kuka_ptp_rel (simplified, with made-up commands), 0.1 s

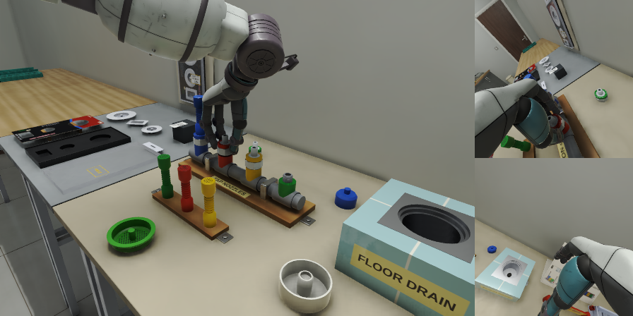R joints 153 31 -78 105 83 -98 72, 694 -1 356, 0 0 -100, 100 0 0, 119, tips 21 -14 152, 30 130 154, 6 130 155. L joints 0 128 24 100 86 -89 125, 712 553 100, 0 1 -100, 8 -100 -1, 31, tips 21 -28 154, 34 -79 156, 9 -80 155. Torso joints 278. Base. Camera 311 22 379, 57 69 -43, 77 -64 0

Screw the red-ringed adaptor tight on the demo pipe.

R: PTP_REL {A1 -0.02, A2 -0.04, A3 -0.02, A4 -0.05, A5 -0.02, A6 0.01, A7 -0.02}
L: PTP_REL {A1 2.70, A2 -3.44, A3 -0.98, A4 2.11, A5 -3.84, A6 4.68, A7 -10.15}
L: GRIP(13.8)
L: SET_thumb({thumb_x 1.2, thumb_y -10.1, thumb_z -3.2})
L: SET_index({index_x -1.0, index_y 3.4, index_z -1.1})
L: SET_middle({middle_x 0.0, middle_y 3.4, middle_z -1.1})
